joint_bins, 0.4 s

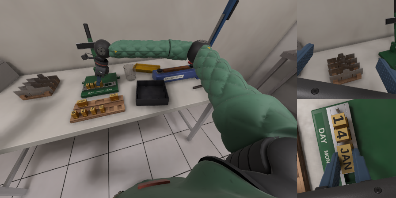R joints 93 27 -89 104 -82 67 -12, 732 107 59, 2 42 -91, 100 -4 0, 21. L joints 26 40 34 134 -114 87 -14, 601 511 307, 94 -28 -18, -32 -90 -30, 110. Torso joints 528. Base. Camera 139 -23 425, 67 -23 -70, -32 -95 1

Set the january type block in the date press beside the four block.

127 128 128 128 127 128 128 0 130 129 127 127 128 129 129 255 125 128 128 128
